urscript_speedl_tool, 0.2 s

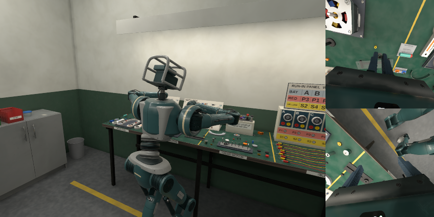R 227 485 1283, 2 100 1, -84 2 -55, 100. L 21 474 1658, 1 100 3, -87 0 49, 13. Base. Camera 611, 0 23 97, 100 -2 0

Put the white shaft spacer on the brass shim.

speedl(in_tool([0.000, 0.000, 0.000, 0.00, 0.00, 0.00]), a=5) # right
rq_move(24) # right
speedl(in_tool([0.104, -0.211, -0.031, 0.00, 0.00, -0.58]), a=5) # left
rq_move(255) # left
set_base([0.000, 0.000, 0.00])
